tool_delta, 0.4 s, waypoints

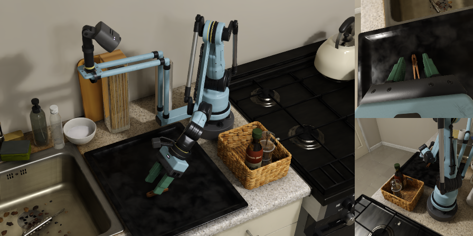R -38 1335 1282, -54 79 -30, -47 0 88, 46. Camera 1383, 2 64 77, 100 -2 0

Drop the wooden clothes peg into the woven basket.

R488499515500500501486
